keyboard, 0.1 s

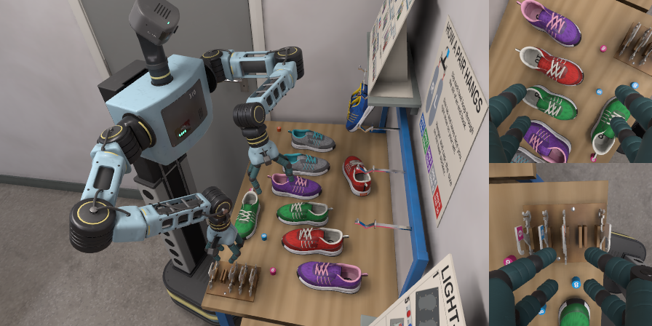R -161 911 595, -3 100 -7, -97 -1 26, 26, tips 19 -21 131, 19 21 131, -19 21 131, -19 -21 131. L 0 751 728, 23 95 -23, -96 17 -23, 85, tips 18 51 131, 19 -50 131, -19 -50 131, -19 50 131. Base. Camera 1835, -8 67 73, 99 12 0

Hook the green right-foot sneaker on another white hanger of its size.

R> d1 s1 x1 L> d3 f4 w3 k2 q6 j1
